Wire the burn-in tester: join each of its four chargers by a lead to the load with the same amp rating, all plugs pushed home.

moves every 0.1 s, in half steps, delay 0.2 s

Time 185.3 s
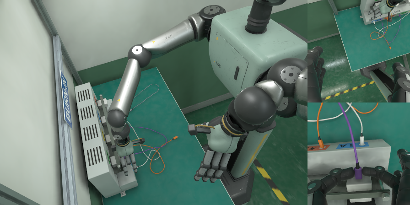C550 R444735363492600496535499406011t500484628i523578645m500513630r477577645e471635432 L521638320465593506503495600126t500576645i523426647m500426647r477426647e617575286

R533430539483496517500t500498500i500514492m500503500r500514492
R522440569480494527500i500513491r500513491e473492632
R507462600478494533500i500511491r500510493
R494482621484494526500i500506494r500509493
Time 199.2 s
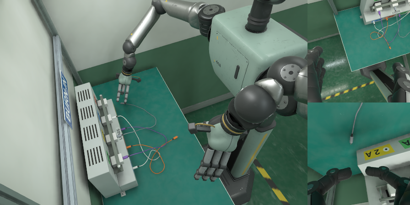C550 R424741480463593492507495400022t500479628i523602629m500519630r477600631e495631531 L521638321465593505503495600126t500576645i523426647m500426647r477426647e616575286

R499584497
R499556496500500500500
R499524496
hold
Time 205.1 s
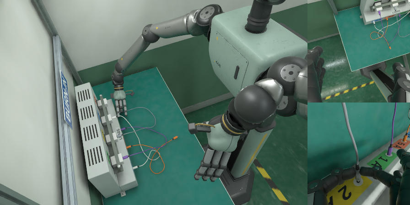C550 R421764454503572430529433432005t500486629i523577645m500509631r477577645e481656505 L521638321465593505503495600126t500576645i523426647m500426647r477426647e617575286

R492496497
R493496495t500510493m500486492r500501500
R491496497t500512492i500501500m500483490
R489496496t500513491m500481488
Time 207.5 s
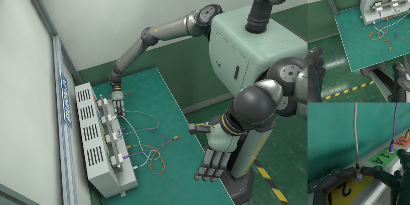C550 R418764453504572431528433431007t500486628i523577645m500511632r477578645e479657500 L521638321465593505503495600126t500576645i523426647m500426647r477426647e616575286

R516464520500498500500t500492500i500508496m500508499r500508496
R524436515502484501500t500492500i500514493m500509499r500514492
R532412505506468502500t500496500i500518490m500507499r500517490e483412524
R541398491509452503500i500516490m500503500r500513491e475396504
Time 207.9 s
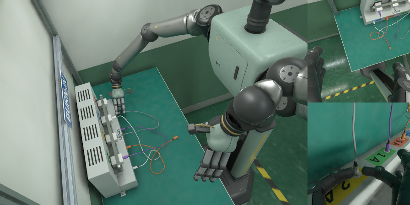C550 R420759456505573432529433431015t500481628i523580644m500514631r477581644e479654505 L521638321465593505503495600126t500576645i523426647m500426647r477426647e617575286

R553400482513442505500i500512491r500512491e474406489
R565420465513438506500r500508493e478428479
R575444456511436506500t500501501i500504496r500506495e477456469
R578464453510436508500i500504496e476472464
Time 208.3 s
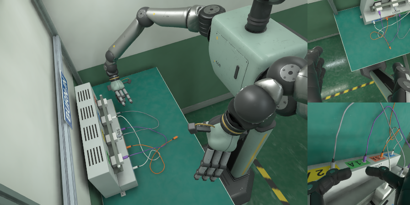C550 R429739454524578442555440442023t500479628i523599632m500519631r477598633e476634509 L521638321465593505503495600126t500576645i523426647m500426647r477426647e617575286

R577474449509436510500i500504496r500502499e477472458
R575480450509436510500i500502498e477478452
R574480452509434512500e477482452
R571480453504436512500e479472452
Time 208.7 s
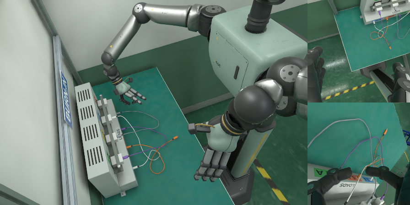C550 R446732444541584464580448470022t500479629i523599632m500519631r477603629e472626504 L521638321465593505503495600126t500576645i523426647m500426647r477426647e617575286

R570480452502438513500e482468449
R569482454502438513500i500505495e484480450 Le496500499
R568484456502438513500e483488452
R570484459500436513500e485492450
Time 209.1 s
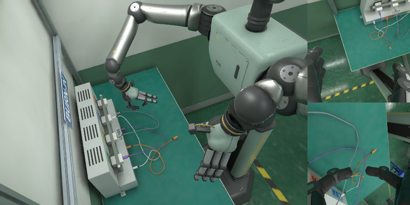C550 R461728434544589487590457510022t500479629i523597634m500519631r477603629e469620495 L521638320465593505503495600126t500576645i523426647m500426647r477426647e616574285

R566478457495438513500e488480449
R567484460492440516500e491476454
R564484461488442521500e495474460
R566484462485442524500e497478461
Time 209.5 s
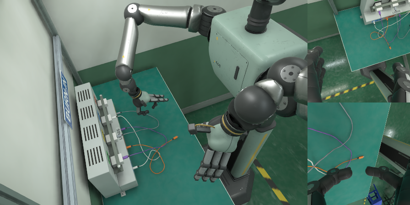C550 R475725425536593504579467551022t500479629i523598633m500519631r477603629e466617485 L521638320465593505503495600126t500576645i523426647m500426647r477426647e616575286

R568484462485442524500e496480456
R566488462484444522500e496484450
R566498462485444520500
R563518465485442518500
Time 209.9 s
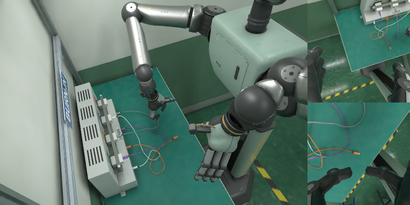C550 R489722417516598506553486583022t500479629i523598633m500519631r477603629e465611476 L521638320465593505503495600126t500576645i523426647m500426647r477426647e616575286

R557542469484442516500
R541568480487440512500
R522586493492440510500e497562459
R509598499500440500500
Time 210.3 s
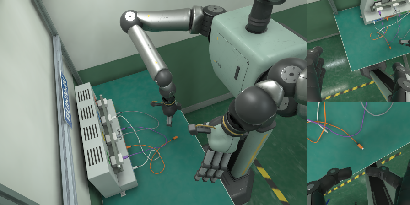C550 R501728409503600499513501599022t500479629i523598633m500519631r477603629e464614463 L521638320465593506503495600126t500576645i523426647m500426647r477426647e616575286

R502606501508442490500e505584479
R497612501512446485500e511606493
R499608504507454486500e517600495
R502586507503470491500e515570493
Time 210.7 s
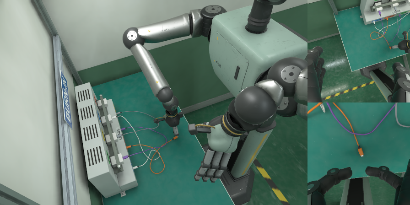C550 R503750408505600502469499595022t500479629i523598633m500519631r477603629e464629455 L521639320465593505503495600126t500576645i523426647m500426647r477426647e616575286

R502554505499486497500e512548502
R503526503
hold
R499498502500500500500
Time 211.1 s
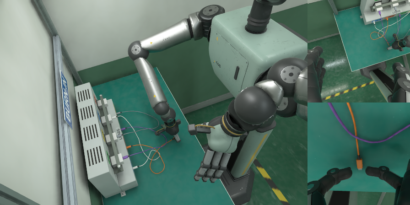C550 R503767408510599506451500587022t500479629i523598633m500519631r477603629e467646454 L521638320465593506503495600126t500576645i523426647m500426647r477426647e616575286

hold
hold
R501520503497498501500
R501538504t500502500m500498500e510534508
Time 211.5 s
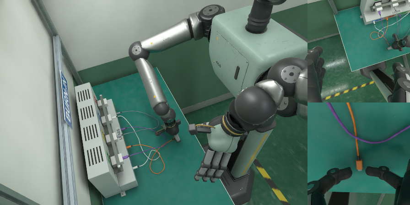C550 R503767408511599506451500587022t500479629i523598633m500519631r477603629e468647454 L521638320465593506503495600126t500576645i523426647m500426647r477426647e616575286

R502540507499498502500t500505500m500495500e511538510
R502528507m500495500e508524503
R501514503t500504500m500495500
Rt500503500m500495500
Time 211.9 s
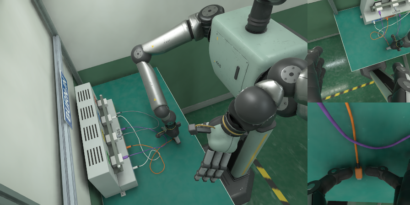C550 R503774409510599506450500587017t500482629i523599632m500517631r477603629e469652455 L521638320465593505503495600126t500576645i523426647m500426647r477426647e616575286

Rt500503500m500495500
Rm500495500
Rt500501498i500502498m500495497
Rt500508495i500499500m500485491r500497503
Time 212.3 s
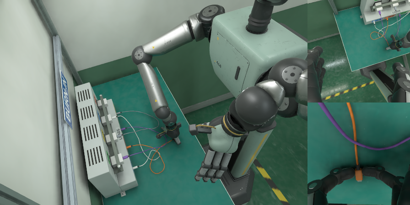C550 R503774409509599506450499587010t500485629i523600631m500513631r477603629e470653454 L521638320465593506503495600126t500576645i523426647m500426647r477426647e616575286

R501502504t500514491i500496503m500477483r500494505
R501484504t500515490i500493506m500476482r500492506
R502464505496500499500t500517490i500492506m500475482r500493505
R503436503490500503500i500494504r500494505
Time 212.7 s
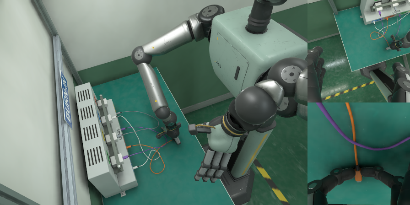C550 R503774409508599507450498587007t500485628i523598633m500511630r477599632e470653454 L521638320465593506503495600126t500576645i523426647m500426647r477426647e616575286

R503410503484500509500i500496502r500493504
R504388506477500517500i500494503m500474481r500493504
R504374506473500522500i500493504m500474480r500496503
R502368505479500518500i500493504e489416538
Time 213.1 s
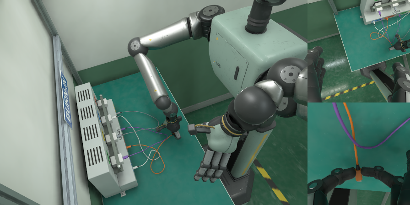C550 R503759409504600498450503587007t500486628i523590639m500511630r477591638e466645460 L521638320465593506503495600126t500576645i523426647m500426647r477426647e616575286

R497370508490500509500i500493504e489402519
R480384514499502504500
R462402525503506503500
R455434531499528497500
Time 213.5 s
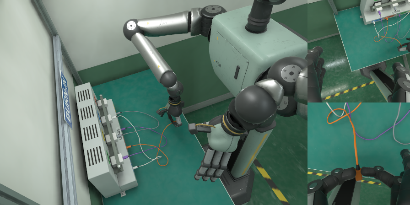C550 R502731410493599486450509586007t500486628i523582643m500511630r477589640e464627469 L521638320465593505503495600126t500576645i523426647m500426647r477426647e616575286

R457464532494552494500
R455482533492564493500
R455490531492564493500
R453494530489564494500
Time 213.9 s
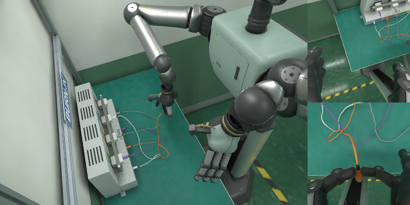C550 R493719416491599486474511596007t500486628i523580644m500511630r477589640e465615483 L521638320465593506503495600126t500576645i523426647m500426647r477426647e616575286

R456498529489564494500e521502560
R456500529489564494500e523502557
R455500531489562494500e523506550
R455502531489562496500
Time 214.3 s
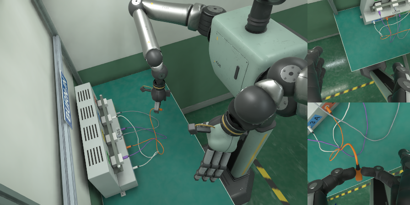C550 R482718422489598483523519595007t500486628i523580644m500511630r477589640e470616497 L521638320465593505503495600126t500576645i523426647m500426647r477426647e616575286

R456500529489562496500
R455500531489564496500
R455500531489564496500
R456500529487562495500
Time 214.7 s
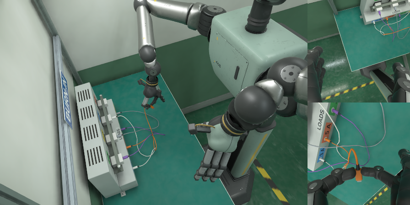C550 R472718429484597482565524572007t500486628i523580645m500511630r477589640e475618508 L521638320465593505503495600126t500576645i523426647m500426647r477426647e616575286

R456498529487562495500e518502527
R455500531489564496500e514500520
R455500531488564498500e512506519
R456500529486564497500e512508519
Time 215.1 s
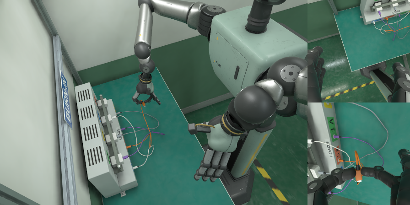C550 R462719435479596482591526532007t500486628i523580645m500511630r477589640e480619516 L521638321465593505503495600126t500576645i523426647m500426647r477426647e616575286

R456500529486562497500e512504515
R456498529485562499500
R456498529485564499500
R458500530485562499500
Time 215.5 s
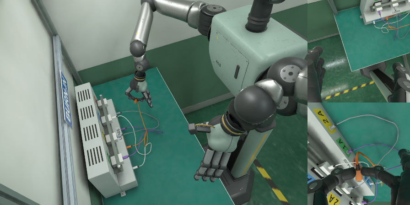C550 R451719441473595484596525483007t500486628i523580645m500511630r477589640e483620520 L521638321465593505503495600126t500576645i523426647m500426647r477426647e616575285

R456500529485562501500
R454500528484562499500
R456500529485562495500
R454500528487562489500e486496485
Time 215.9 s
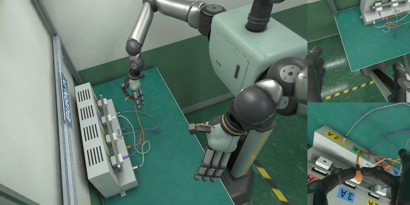C550 R441719447467593488577520439007t500486628i523580645m500511630r477589640e485622522 L521638321465593505503495600126t500576645i523426647m500426647r477426647e616575285

R455506527489558482500e477496475
R445516530496548475500e470500460
R441530530500534470500e461504448
R443558523501518473500e458520437
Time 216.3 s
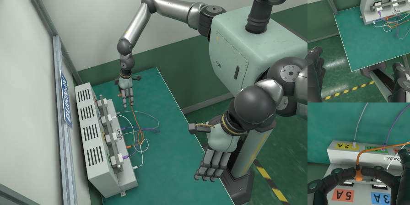C550 R431721453473596494544507410007t500486628i523580645m500511630r477589640e483622520 L521638321465593505503495600126t500576645i523426647m500426647r477426647e616575286

R453576513502506477500e459532430
R460558501501500485500e465526435
R467526493
R483506494
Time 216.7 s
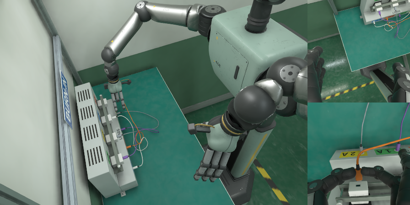C550 R419734457491600497534500406007t500486628i523580645m500511630r477589640e475626507 L521638321465593505503495600126t500576645i523426647m500426647r477426647e616575286

hold
hold
hold
hold
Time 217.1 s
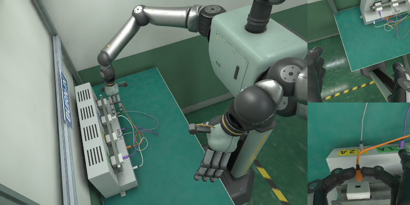C550 R416736456492600497534500406007t500486628i523580645m500511630r477589640e472628502 L521638320465593505503495600126t500576645i523426647m500426647r477426647e617575285

R500498500
hold
hold
hold
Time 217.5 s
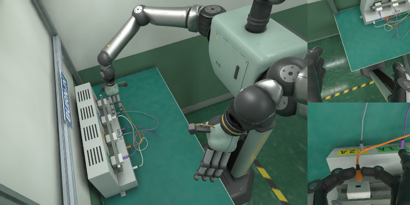C550 R415736456492600497534500406007t500486628i523580645m500511630r477589640e472628502 L521638321465593505503495600126t500576645i523426647m500426647r477426647e616575285

hold
hold
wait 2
R495498502498500499500
R489498502496500499500
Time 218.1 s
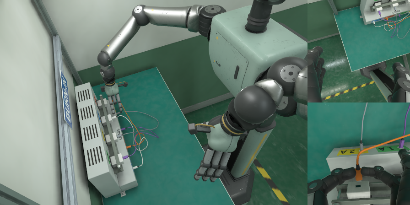C550 R415736456491600497534500406007t500486628i523580645m500511630r477589640e472628502 L521638321465593505503495600126t500576645i523426647m500426647r477426647e616575285

R489498500
R490498499
R494498498
hold
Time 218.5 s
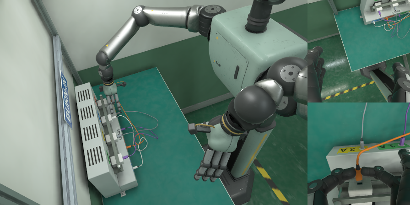C550 R413736456492600495534498406007t500486628i523580645m500511630r477589640e471628501 L521638321465593505503495600126t500576645i523426647m500426647r477426647e616575285

hold
R502498501501498498500
R500498500501498496500
R497498497
